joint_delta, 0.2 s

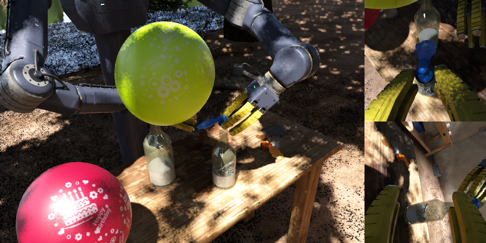R joints 58 28 -125 115 112 79 32, 474 11 161, 76 59 -27, 52 -30 80, 82. L joints 68 9 -80 42 -100 107 -139, 634 -8 214, -48 -51 -71, -73 69 0, 28. Camera 1089 -509 616, -69 52 -49, 64 77 -8

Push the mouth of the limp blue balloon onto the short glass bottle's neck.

R500500500500500500500499 L497503501511495488517473
